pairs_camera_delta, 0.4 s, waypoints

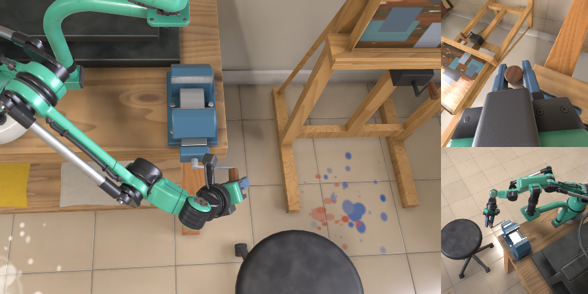R 31 72 827, 39 -16 91, -87 25 42, 22. Camera 1671, 8 -40 -91

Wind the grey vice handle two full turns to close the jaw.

position x=-66 y=+26 z=+59 rotation rx=+0.1 ry=+0.2 rz=+0.0 grip=-4
